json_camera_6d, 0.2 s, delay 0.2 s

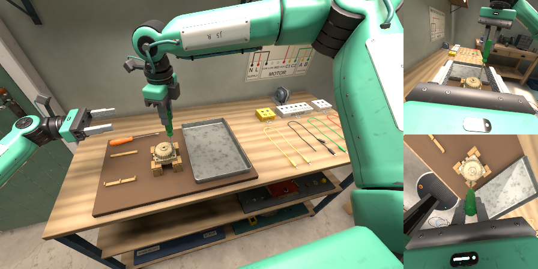R -105 -49 500, 0 73 68, 25 -66 71, 21. L -292 -49 529, 97 -19 18, 26 66 -71, 75. Base. Camera 583, 0 -73 -68
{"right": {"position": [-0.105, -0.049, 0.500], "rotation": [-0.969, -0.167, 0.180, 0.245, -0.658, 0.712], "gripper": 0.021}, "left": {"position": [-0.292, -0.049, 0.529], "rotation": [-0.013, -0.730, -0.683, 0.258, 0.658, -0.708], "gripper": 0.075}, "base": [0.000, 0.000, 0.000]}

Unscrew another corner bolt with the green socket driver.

{"right": {"position": [-0.104, -0.049, 0.501], "rotation": [-0.399, -0.624, 0.672, 0.917, -0.264, 0.299], "gripper": 0.000}, "left": {"position": [-0.292, -0.049, 0.529], "rotation": [-0.013, -0.730, -0.683, 0.258, 0.658, -0.708], "gripper": 0.075}, "base": [0.000, 0.000, 0.000]}
